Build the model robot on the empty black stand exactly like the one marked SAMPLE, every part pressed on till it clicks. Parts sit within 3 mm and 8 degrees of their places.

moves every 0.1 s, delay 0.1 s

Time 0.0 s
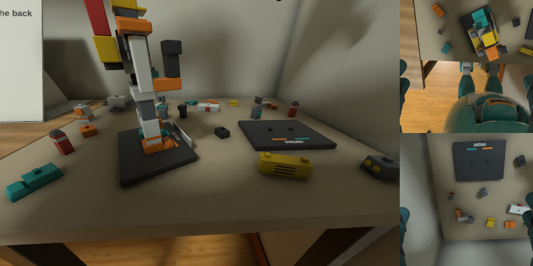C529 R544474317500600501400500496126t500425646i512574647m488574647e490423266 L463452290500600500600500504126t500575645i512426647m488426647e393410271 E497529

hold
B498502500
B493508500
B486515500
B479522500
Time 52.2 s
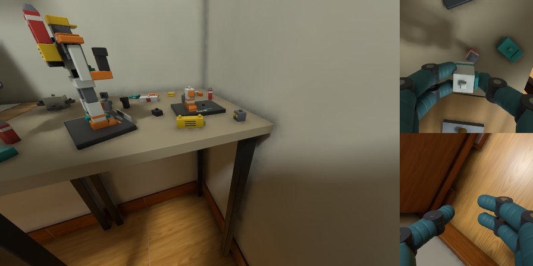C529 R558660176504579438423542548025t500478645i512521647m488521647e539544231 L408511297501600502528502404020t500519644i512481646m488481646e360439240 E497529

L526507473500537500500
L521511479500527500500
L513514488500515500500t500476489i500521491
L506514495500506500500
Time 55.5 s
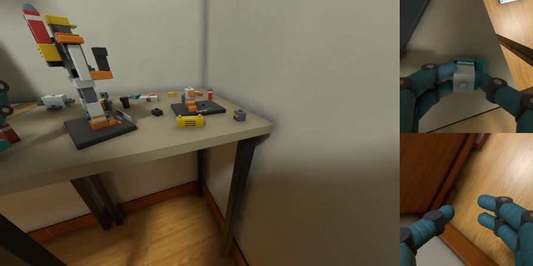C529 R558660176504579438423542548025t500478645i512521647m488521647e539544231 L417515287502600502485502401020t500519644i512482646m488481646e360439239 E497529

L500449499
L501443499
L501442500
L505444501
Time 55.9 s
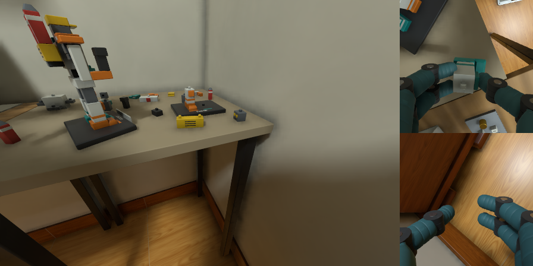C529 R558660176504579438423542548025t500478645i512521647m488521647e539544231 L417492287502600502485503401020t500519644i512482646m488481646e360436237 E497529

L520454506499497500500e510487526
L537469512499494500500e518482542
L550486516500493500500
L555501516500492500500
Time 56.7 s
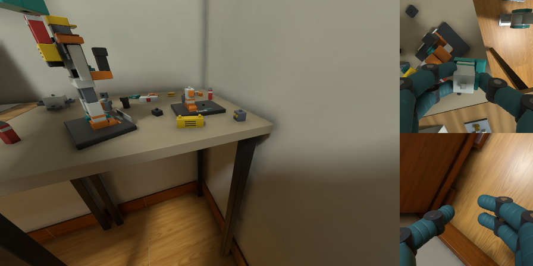C529 R558660176504579438423542548025t500478645i512521647m488521647e539544231 L452477299501600502504502400020t500519644i512482646m488481646e385425275 E497529

L549512531500491500500e545498536
L545512536501491500500
L540511540501491499500
L536511545501491499500
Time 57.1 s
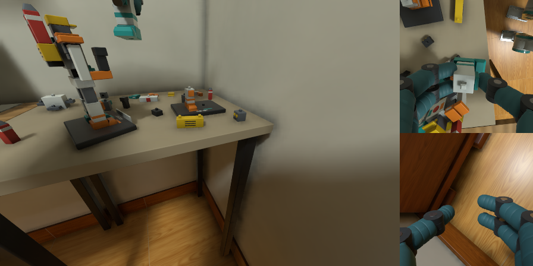C529 R558660176504579438423542548025t500478645i512521647m488521647e539544231 L474482312500600501518501402020t500519644i512482646m488481646e405425289 E497529

L534511547501492499500
L532512548501492500500
L531516548501492500500
L528522544501492500500e545516512
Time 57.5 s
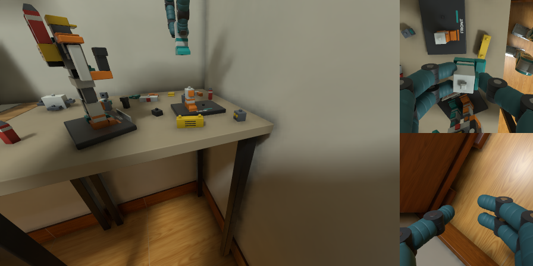C529 R558660176504579438423542548025t500478645i512521647m488521647e539544231 L489488333500600501531501405020t500519644i512482646m488481646e426431298 E497529

L521533534501494500500e534518508
L513543523e522524508
L505545512502499499500
L501540504
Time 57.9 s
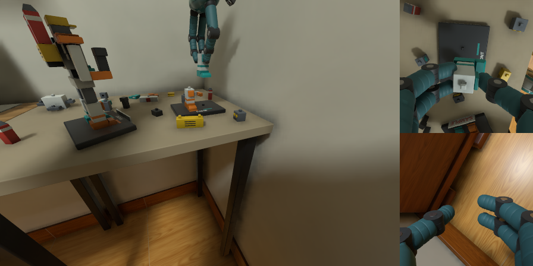C529 R558660176504579438423542548025t500478645i512521647m488521647e539544231 L498503346500600502537502407020t500519644i512482646m488481646e437441302 E497529

L499530501
L499520501
L499511500
hold
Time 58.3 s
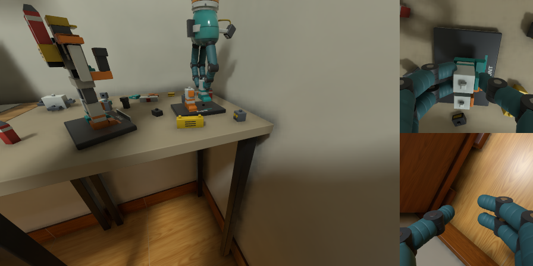C529 R558660176504579438423542548025t500478645i512521647m488521647e539544231 L498515346500600503538502407020t500519644i512482646m488481646e436446303 E497529

hold
hold
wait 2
L500502500499500501500
L500505501
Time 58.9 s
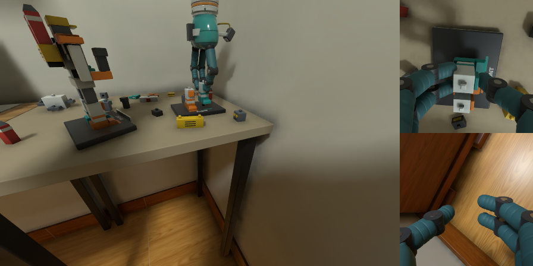C529 R558660176504579438423542548025t500478645i512521647m488521647e539544231 L497515346500600503538502407020t500519644i512482646m488481646e437446303 E497529

L501507500
L500506500
L500507500
L500508500
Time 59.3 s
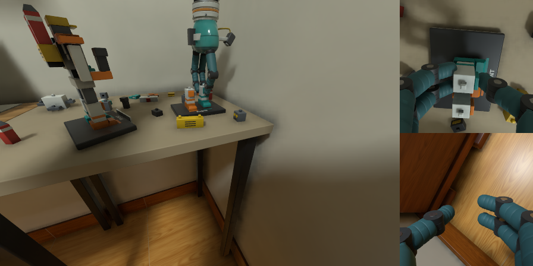C529 R558660176504579438423542548025t500478645i512521647m488521647e539544231 L498518346500600502538502407020t500519644i512482646m488481646e437448303 E497529

L500509500
L500513500
L499514500
L500513500
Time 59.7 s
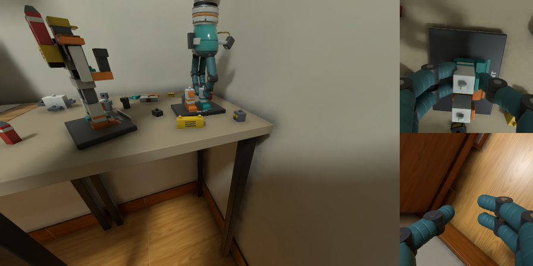C529 R558660176504579438423542548025t500478645i512521647m488521647e539544231 L498519347500600503538503407020t500519644i512482646m488481645e437449303 E497529

L500507500
L500502500
L500501500
hold
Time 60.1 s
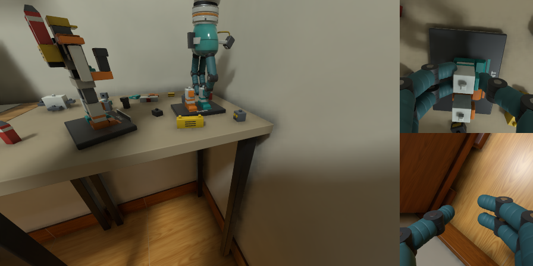C529 R558660176504579438423542548025t500478645i512521647m488521647e539544231 L497519346500600502538502407020t500519644i512482646m488481646e437448303 E497529

hold
L500499500
L500497500
L500497500
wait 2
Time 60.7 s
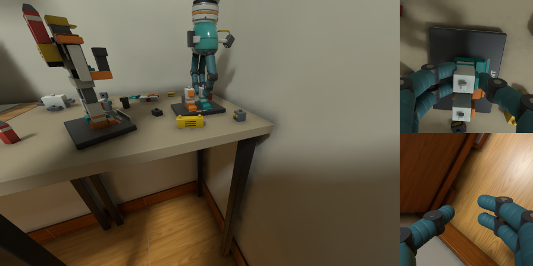C529 R558660176504579438423542548025t500478645i512521647m488521647e539544231 L497519346500600502538502407020t500519644i512482646m488481646e437448303 E497529

L501498500
Lt500480492i500516495m500516495
L500500500t500493498i500506499m500506499
L500502500t500501500i500499500m500499500
Lt500502500i500498500m500498500
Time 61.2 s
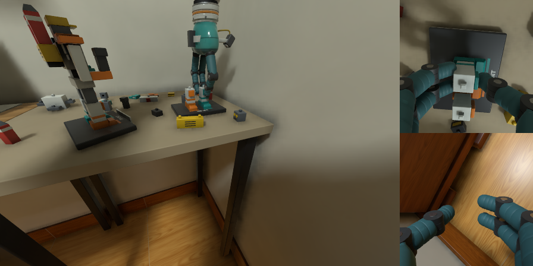C529 R558660176504579438423542548025t500478645i512521647m488521647e539544231 L498519346500600502538502407022t500520645i512481647m488480647e437448303 E497529

L500500499t500503499i500497499m500497499
L500494499t500503500i500496500m500496500
L499486500500498500500t500505500i500495500m500495500
L498477502500491500500t500504501
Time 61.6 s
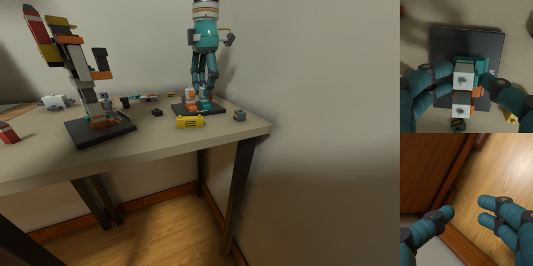C529 R558660176504579438423542548025t500478645i512521647m488521647e539544231 L497516346500600502539502408030t500524645i512477646m488476646e437447303 E497529

L496473504500481500500t500498501i500502500m500502500
L492481509499468499500t500494499i500506499m500506499
L489493513499457499500t500498500i500502500m500503500
L487502515499451499500t500494498i500504499m500505499e501498500
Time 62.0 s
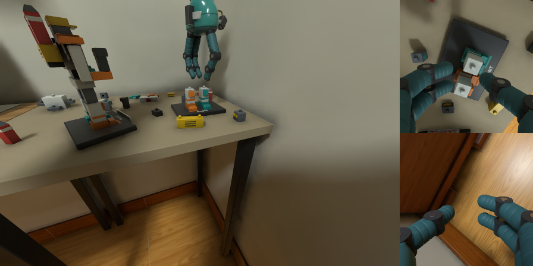C529 R558660176504579438423542548025t500478645i512521647m488521647e539544231 L494508350500600501576501435026t500522645i512479646m488479646e437443302 E497529

L487505516500451499500t500486495i500510497m500510497
L486506516500451499500t500497500i500502500m500502500
L487508515499451499500t500505502i500498501m500497501
L488508515499452500500
